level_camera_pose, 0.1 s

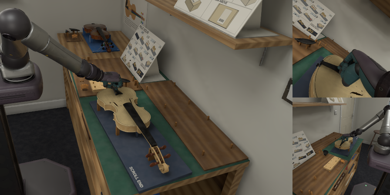R -105 646 1138, 26 94 23, 83 -34 43, 0, tips 21 44 80, 17 48 125, 6 44 75, -10 40 66, -22 39 60. Base. Camera 775, 4 52 86, 100 -8 0
R474662535526594523583466543000t500500500i500500500m500500500r500500500l500500500 B500500500

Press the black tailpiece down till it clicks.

R474663534525594523584467543000
